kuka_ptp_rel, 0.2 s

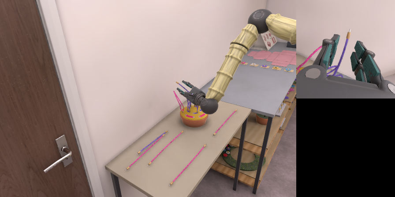R joints 105 20 39 105 15 102 92, 869 -169 265, 88 -47 2, -34 -60 72, 39. Torso joints 743. Base. Camera 281 865 847, 56 -67 -48, -79 -61 -8

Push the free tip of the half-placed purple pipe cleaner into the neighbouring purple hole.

PTP_REL {A1 -0.26, A2 -0.21, A3 -0.21, A4 -1.99, A5 -0.05, A6 -0.95, A7 -0.60}
GRIP(39.9)
